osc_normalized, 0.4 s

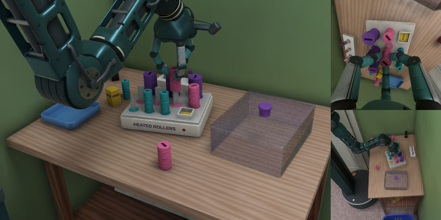R 511 -42 939, 11 9 -99, -95 31 -8, 23, tips 0 -20 152, 17 10 152, -18 10 152. Camera -260 -420 1309, 77 41 -49, 44 -89 -5

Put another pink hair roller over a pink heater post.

[-0.004, 0.002, -0.059, 0.000, 0.000, 0.000, 0.89, 0.000, 0.000, 0.000, 0.000, 0.000, 0.000, 0.000, 0.000, 0.000]
